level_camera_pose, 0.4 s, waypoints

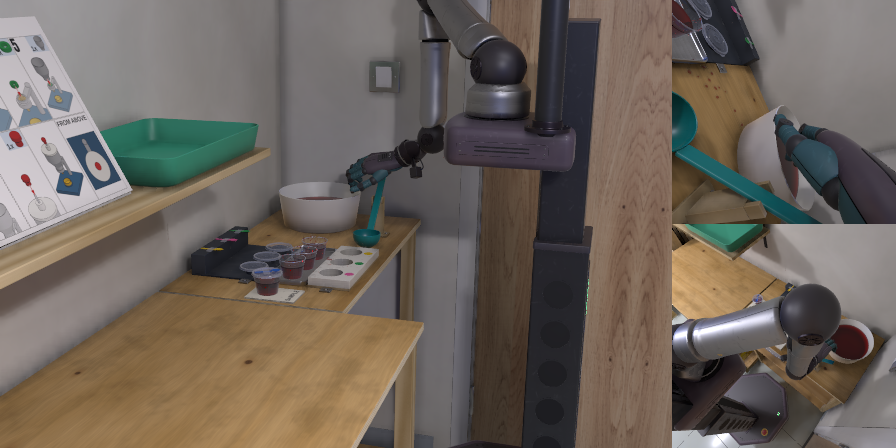R 89 539 2272, -19 86 47, -97 -22 1, 0, tips 64 96 80, 23 80 105, 4 84 111, -13 78 106, -31 69 91. Base. Camera 644, 0 26 96, 100 0 0
R522635818481586547403478501000t500500500i500500500m500500500r500500500l500500500 B500500500

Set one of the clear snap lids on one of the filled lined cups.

R506627799486595529401487496000l500499500
